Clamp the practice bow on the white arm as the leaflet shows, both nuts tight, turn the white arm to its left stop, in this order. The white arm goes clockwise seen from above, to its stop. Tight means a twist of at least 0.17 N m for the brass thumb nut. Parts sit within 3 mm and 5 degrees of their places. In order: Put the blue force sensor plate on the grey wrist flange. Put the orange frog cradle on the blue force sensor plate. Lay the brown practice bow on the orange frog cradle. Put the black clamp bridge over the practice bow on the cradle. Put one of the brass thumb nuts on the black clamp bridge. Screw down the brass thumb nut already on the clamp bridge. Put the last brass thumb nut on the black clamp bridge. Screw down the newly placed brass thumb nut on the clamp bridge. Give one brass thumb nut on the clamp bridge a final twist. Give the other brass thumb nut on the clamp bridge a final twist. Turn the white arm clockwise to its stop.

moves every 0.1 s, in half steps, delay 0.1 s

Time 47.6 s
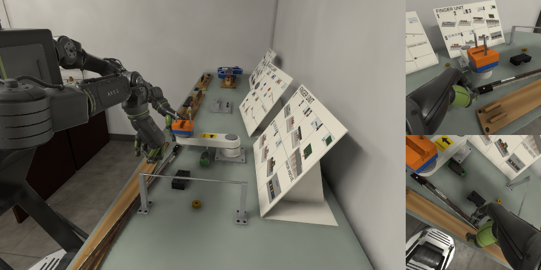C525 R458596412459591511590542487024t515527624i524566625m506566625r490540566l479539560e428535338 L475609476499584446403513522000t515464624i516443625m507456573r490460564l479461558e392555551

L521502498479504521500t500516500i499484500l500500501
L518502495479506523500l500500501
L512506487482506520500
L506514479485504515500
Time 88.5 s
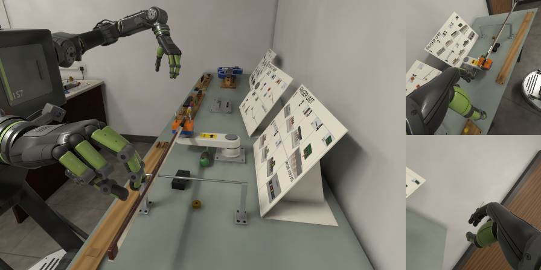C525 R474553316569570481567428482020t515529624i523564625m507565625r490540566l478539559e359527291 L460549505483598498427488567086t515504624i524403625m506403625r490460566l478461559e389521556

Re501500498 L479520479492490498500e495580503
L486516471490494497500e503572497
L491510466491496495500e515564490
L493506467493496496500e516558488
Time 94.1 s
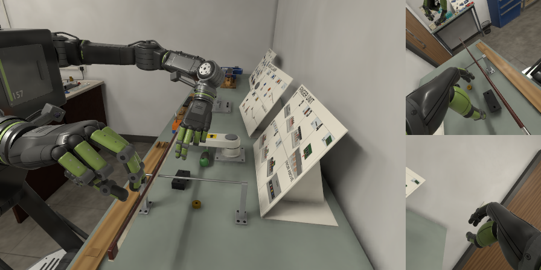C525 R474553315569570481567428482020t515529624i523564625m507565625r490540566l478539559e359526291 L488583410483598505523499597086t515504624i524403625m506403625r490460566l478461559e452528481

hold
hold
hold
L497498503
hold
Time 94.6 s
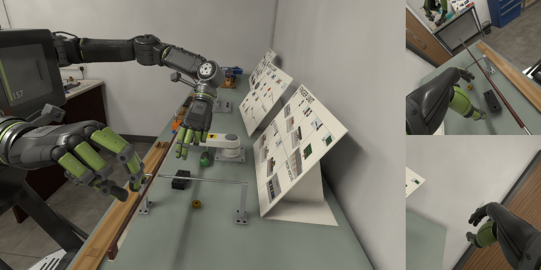C525 R474553316569570481567428482020t515529624i523564625m507565625r490540566l478539559e359526291 L488583410483598504523500597086t515504624i524403625m506403625r490460566l478461559e452526481

L496506505
L495524509
L492548512
L488570511
L485582510e498540499
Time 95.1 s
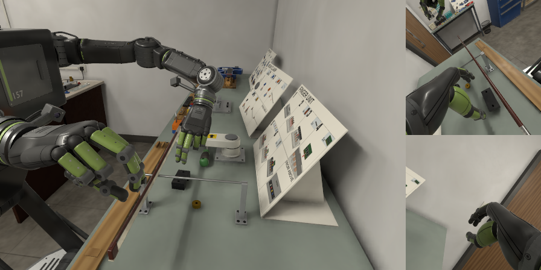C525 R474553315569570481567428482020t515529624i523564625m507565625r490540566l478539559e359526291 L488591411483598504523500597086t515504624i524403625m506403625r490460566l478461559e451532483

L483578508
L484566506
L488548505
L493526504
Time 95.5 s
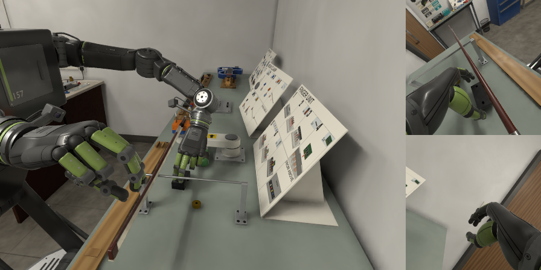C525 R474553315569570481568428482020t515529624i523564625m507565625r490540566l478539559e359526291 L485607412483598504523500597086t515504624i524403625m506403625r490460566l478461559e451539483

L496510501
L498500501
hold
hold
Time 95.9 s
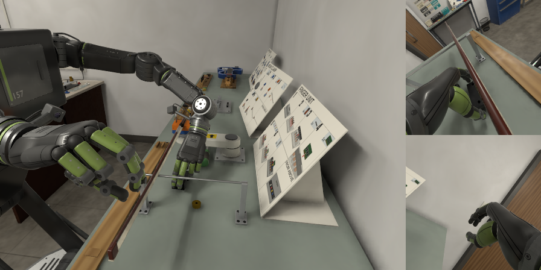C525 R474553315569570481567428482020t515529624i523564625m507565625r490540566l478539559e359526291 L485609412483598504523500597086t515504624i524403625m506403625r490460566l478461559e450540483

hold
hold
L499498504
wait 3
L495498503t500497500i500501500m500501500
L491500502t500491501i500504501m500504500r500500499l500500499
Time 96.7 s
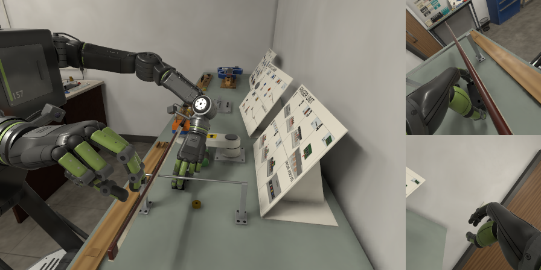C525 R474553315569570481567428482020t515529624i523564625m507565625r490540566l478539559e359526291 L485610413483598504523500597085t515503624i524403625m506403625r490460566l478461559e450540483

L493500502t500490500i500510500m500510500r500500501l501500500
Lt500495500i500503500m500503500r500500499
Lt500489500i500505500m500505500r500500498l500500498
Lt500497500i500500499m500502500r500500501l500501500
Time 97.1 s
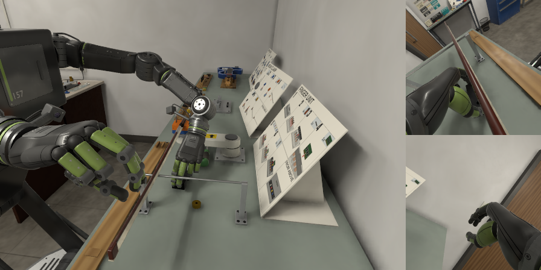C525 R474553315569570481567428482020t515529624i523564625m507565625r490540566l478539559e359526291 L484610413483598504523500597069t515493625i524409626m506409625r490460564l479461558e450540483

Lt500490500i500505500m500507499r500500499l500500499
Lt501482499i499509500m500511499r500500497l501500498
Lt501480499i499510501m500512499r500500497
L498494501t501478498i499511500m500513499r500500497l501499497
L501478502r500500497
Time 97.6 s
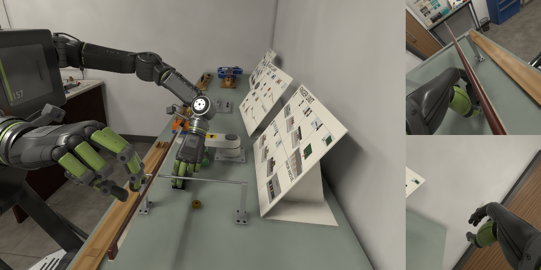C525 R474553315569570481567428482020t515529624i523564625m507565625r490540566l478539559e359526291 L484610413483598504523500597067t515493625i523411626m506411625r490460562l479461556e450540483

L506454502l500500498e505474497
L511424499r500500497l500500498e505456497
L515400498e506448493
L517386505500494500500r500499498l500499498e505442504
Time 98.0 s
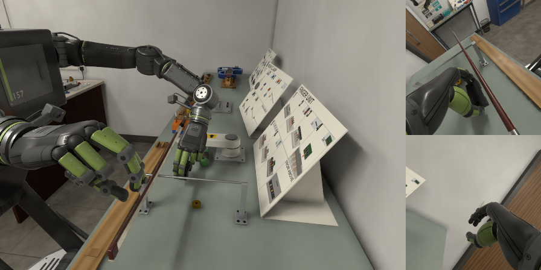C525 R474553315569570481567428482020t515529624i523564625m507565625r490540566l478539559e359526291 L486595412483598504523500597067t515493625i523411625m506412625r490460559l479460553e451531484

L518382518500486500500e498438522
L511398547500466500500e489434566
L503422576500448500500i500510500r500499499l500499499e473436607
L495446596500436500500e458444625
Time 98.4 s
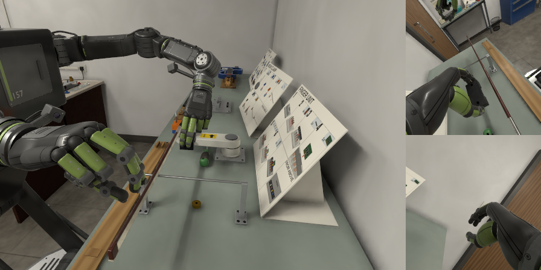C525 R474554315569570481568428482020t515529624i523564625m507565625r490540566l478539559e359526291 L489574421483599501499499600067t515493625i523411625m506412625r490459558l479459552e448517498

L490466601500432500500e445450619
L487476602500430500500r499499499e435452608
L486474600500432500500e429450594
L486474600499432502500e426460585
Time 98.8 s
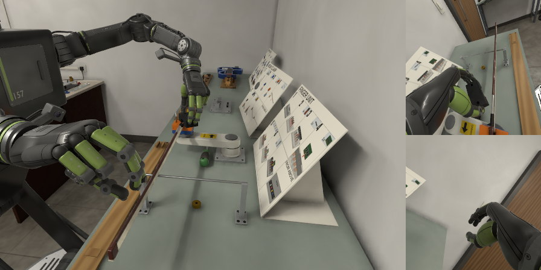C525 R474553316569570481567428482020t515529624i523564625m507565625r490540566l478539559e358526291 L487568442485599492449499586067t515493625i524411626m506412625r490458556l478458551e435506523

L486476600499432502500e425484580
R499498502 L484478597500432500500e428508575
L485482594500430500500e433526568
L489492580500436500500e448530550
